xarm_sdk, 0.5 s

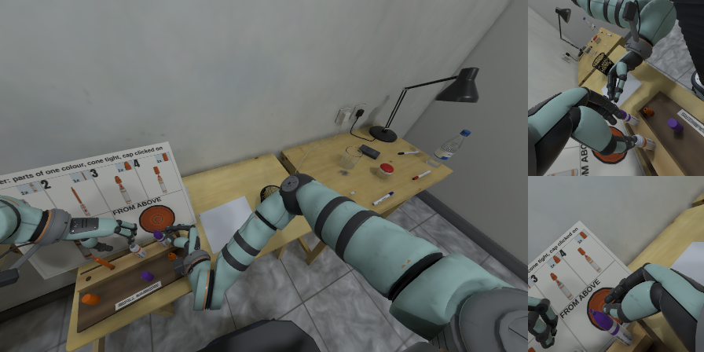R 473 127 129, 53 84 -12, 83 -54 -15, 0, tips 12 32 104, 18 44 106, 3 44 105. L 453 224 164, 0 0 -100, -23 97 0, 30, tips 13 -18 105, 18 -60 105, 3 -60 105. Base. Camera 198 -26 614, 62 -26 -74, -31 -95 7
right.set_servo_cartesian([472.8, 126.8, 128.7, -128.9, -78.6, 6.2])
right.set_gripper_position(0)
right.move_thumb(12.3, 32.2, 104.3)
right.move_index(17.7, 43.8, 105.6)
right.move_middle(3.1, 44.0, 105.4)
left.set_servo_cartesian([453.2, 224.5, 163.8, 179.9, 0.0, -166.7])
left.set_gripper_position(312)
left.move_thumb(12.9, -18.2, 104.7)
left.move_index(18.2, -60.3, 105.1)
left.move_middle(3.2, -60.5, 105.1)
base.move(0.0, 0.0, 0.0)

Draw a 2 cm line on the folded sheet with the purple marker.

right.set_servo_cartesian([471.0, 127.0, 116.8, -139.7, -79.1, 18.2])
right.set_gripper_position(158)
right.move_thumb(12.2, 22.7, 104.4)
right.move_index(18.3, 56.4, 106.2)
right.move_middle(3.1, 54.4, 105.0)
left.set_servo_cartesian([453.1, 224.5, 163.9, 179.9, 0.0, -166.7])
left.set_gripper_position(309)
left.move_thumb(12.7, -17.9, 104.7)
left.move_index(18.1, -59.7, 105.0)
left.move_middle(3.3, -60.8, 105.3)
